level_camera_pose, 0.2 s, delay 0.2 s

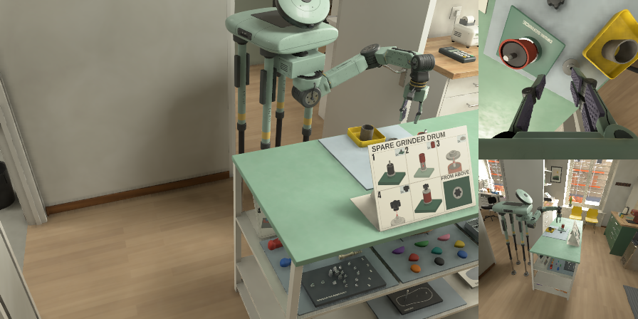R 735 853 1609, 1 100 0, -79 1 61, 46. Base. Camera 1891, 0 55 83, 100 0 0
R684713652501600500421501561046 B500500500

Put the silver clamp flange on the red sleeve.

R679733662500600500421500561046
